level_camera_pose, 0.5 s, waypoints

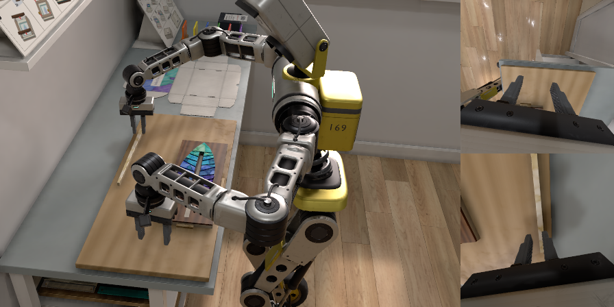R -282 1024 1486, 0 100 0, -100 0 -2, 20. L -155 926 888, 0 100 0, -97 0 26, 56. Base. Camera 1097, 2 60 80, 100 -3 0
R430756622500600500400500498020 L461731472500600500403500526056 B500500500

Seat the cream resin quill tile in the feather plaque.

R428760624500600500401500511020
